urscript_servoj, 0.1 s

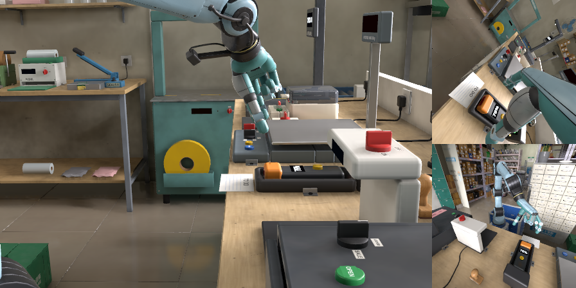R joints -40 -13 19 97 26 42 -71, 646 409 1037, 33 0 -94, -1 100 0, 114, tips 18 -13 147, 28 124 148, 8 124 149, -11 48 79, -25 47 71. Camera 608 -600 1229, -6 97 -23, 100 5 -2
servoj([-0.7023, -0.2279, 0.3322, 1.6943, 0.4546, 0.7358, -1.2374])
rq_move(0)
set_thumb([0.018, -0.013, 0.147])
set_index([0.028, 0.124, 0.148])
set_middle([0.008, 0.124, 0.149])
set_ring([-0.011, 0.048, 0.079])
set_little([-0.025, 0.047, 0.071])

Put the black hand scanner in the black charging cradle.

halt
